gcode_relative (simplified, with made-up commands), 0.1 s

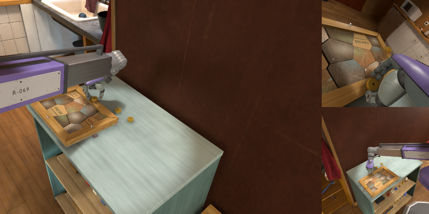R 519 436 51, 1 0 -100, -80 60 -1, 33, tips 15 23 122, 24 71 123, 6 71 123, -8 31 78, -18 32 70. Base. Camera 252 -518 719, 46 67 -58, 86 -50 10

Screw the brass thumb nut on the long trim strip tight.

G91 G1 X-0.5 Y-0.1 Z-0.5 A-0.5 B0.2 C12.8 S33.5
